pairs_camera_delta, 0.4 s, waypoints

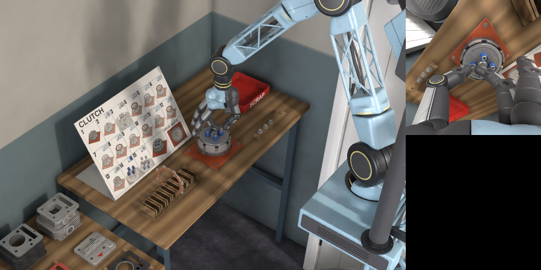R 66 -35 2167, -1 76 65, -99 7 -10, 5, tips 0 -16 175, 30 100 174, 0 13 178, -30 95 176. Base. Camera 1486, 1 -76 -65

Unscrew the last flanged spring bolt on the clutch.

position x=+0 y=+1 z=+0 rotation rx=+0.4 ry=-35.9 rz=-30.2 grip=-5 thumb thumb_x=+0 thumb_y=+16 thumb_z=-7 index index_x=+0 index_y=+0 index_z=+0 middle middle_x=+0 middle_y=-26 middle_z=-13 ring ring_x=+0 ring_y=+0 ring_z=+0 | base forward=+0 left=+0 turn_left=+0.0
